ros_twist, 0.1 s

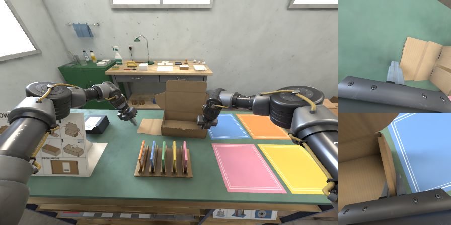R 684 -162 22, 33 0 -94, 1 -100 1, 9. L 673 298 25, 10 -33 -94, 1 -94 33, 0. Base. Head 6 38. Camera 133 10 561, 78 8 -61, 10 -99 0

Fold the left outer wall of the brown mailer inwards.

right_twist: {linear: {x: 0.008, y: 0.008, z: 0.039}, angular: {x: 0.36, y: -0.05, z: -0.08}}
right_gripper: {position: 0.000}
left_twist: {linear: {x: 0.001, y: -0.010, z: -0.001}, angular: {x: 0.00, y: 0.00, z: 0.00}}
left_gripper: {position: 0.000}
cmd_vel: {linear: {x: 0.000, y: 0.000}, angular: {z: 0.00}}
head: {pan: 0.00, tilt: 0.00}
